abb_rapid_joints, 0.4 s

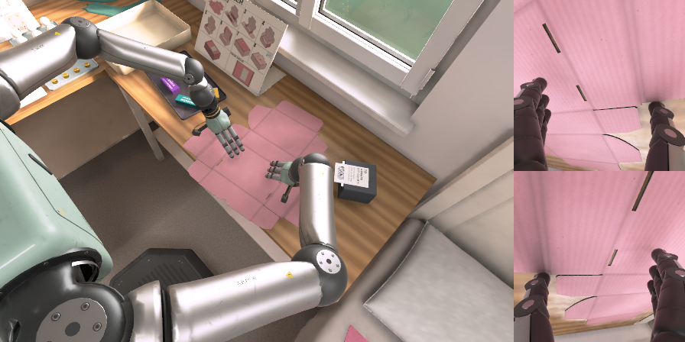R joints 70 31 -93 72 -49 -7 10, 655 -124 808, 25 30 -92, -46 87 16, 126, tips 0 -76 145, 23 74 147, 0 74 147, -23 74 147. L joints 75 35 -101 82 -52 -7 30, 605 149 810, 18 -23 -96, 26 95 -18, 126, tips 0 76 145, 23 -74 147, 0 -74 147, -23 -74 147. Torso joints 778. Base. Camera 227 -364 1696, 36 33 -87, 72 -69 3
T_ROB_R: MoveAbsJ [70.3,31.0,-92.9,72.3,-49.2,-7.1,10.2], vmax, fine, tool0;
T_ROB_R: g_MoveTo 126.1;
T_ROB_R: Set_thumb [0.0,-76.2,144.7];
T_ROB_R: Set_index [23.0,73.7,146.7];
T_ROB_R: Set_middle [0.0,73.7,146.7];
T_ROB_R: Set_ring [-23.0,73.7,146.7];
T_ROB_L: MoveAbsJ [75.4,34.9,-100.8,82.2,-52.3,-7.3,30.4], vmax, fine, tool0;
T_ROB_L: g_MoveTo 126.1;
T_ROB_L: Set_thumb [0.0,76.0,144.8];
T_ROB_L: Set_index [23.0,-74.1,146.5];
T_ROB_L: Set_middle [0.0,-74.1,146.5];
T_ROB_L: Set_ring [-23.0,-74.1,146.5];
Set_torso [777.8];
Set_base [0.0,0.0,0.0];

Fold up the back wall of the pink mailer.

T_ROB_R: MoveAbsJ [68.7,37.2,-91.5,86.1,-55.9,-11.1,18.9], vmax, fine, tool0;
T_ROB_R: Set_thumb [0.0,-75.3,145.1];
T_ROB_R: Set_index [23.0,73.6,146.8];
T_ROB_R: Set_middle [0.0,73.6,146.8];
T_ROB_R: Set_ring [-23.0,73.6,146.8];
T_ROB_L: MoveAbsJ [74.9,38.3,-101.5,89.5,-51.7,-8.3,26.3], vmax, fine, tool0;
T_ROB_L: Set_thumb [0.0,75.7,144.9];
Set_base [0.1,0.0,0.0];
